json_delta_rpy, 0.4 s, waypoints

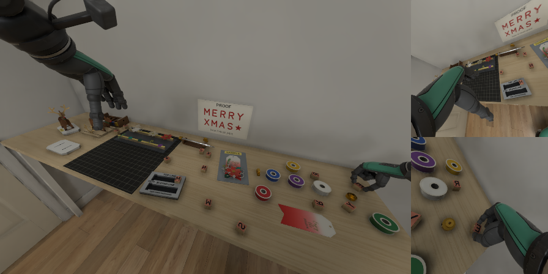R 444 -661 28, 1 0 -100, 99 17 1, 12, tips 15 29 124, 15 67 125, 7 44 74, -10 40 66, -21 39 59. L 470 186 344, 0 0 -100, -100 0 0, 96, tips 15 12 123, 21 -106 124, 4 -106 125, -13 -107 122, -28 -104 102. Base. Head -5 26. Camera 144 -8 475, 84 -8 -54, -9 -100 1

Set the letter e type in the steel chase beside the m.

{"right": {"position": {"x": 0.3, "y": 9.9, "z": 20.2}, "grip": 0.00, "thumb": {"thumb_x": 1.0, "thumb_y": 11.3, "thumb_z": -2.4}, "index": {"index_x": 1.8, "index_y": -10.9, "index_z": -2.5}, "middle": {"middle_x": 0.1, "middle_y": 0.1, "middle_z": -5.2}, "ring": {"ring_x": 0.0, "ring_y": -0.1, "ring_z": -5.2}, "little": {"little_x": 0.9, "little_y": 1.0, "little_z": -4.2}}, "left": {"position": {"x": 0.1, "y": 0.0, "z": 0.0}}, "base": {"forward": -0.1, "left": 0.2, "turn_left": 0.0}}
